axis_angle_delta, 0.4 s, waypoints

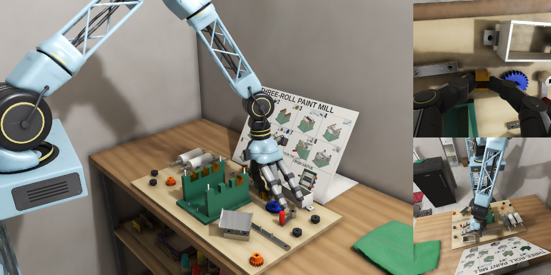R 703 -56 43, 1 -14 -99, 8 -99 14, 12, tips 0 -20 175, 30 118 162, 0 16 177, -30 117 164. Base. Camera 84 -971 720, 39 83 -41, 89 -45 -6

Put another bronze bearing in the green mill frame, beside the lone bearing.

position: -0.2 0.0 1.6; rotation: 0.97 0.23 0.00 0.2; gripper: 0.0; thumb: 0.0 0.5 -0.2; index: 0.0 -1.3 0.9; middle: 0.0 -0.6 -0.2; ring: 0.0 -1.0 0.7
base: 0.0 0.0 0.0
